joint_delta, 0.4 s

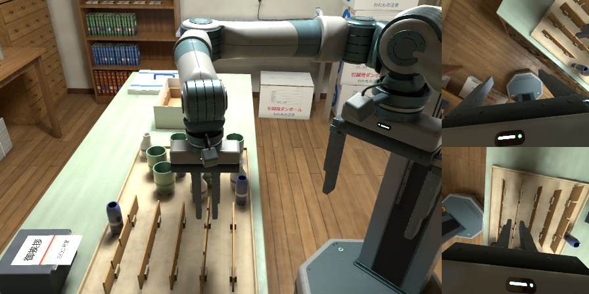R joints 93 38 -94 94 -88 88 10, 647 -213 117, -1 0 -100, 73 -69 0, 22. L joints 95 23 -73 104 -81 107 -97, 550 67 257, 0 0 -100, 0 -100 0, 128. Torso joints 654. Base. Camera 1013 223 632, -58 -62 -53, -73 68 0

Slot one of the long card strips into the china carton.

R496496498496493496508500 B500500500
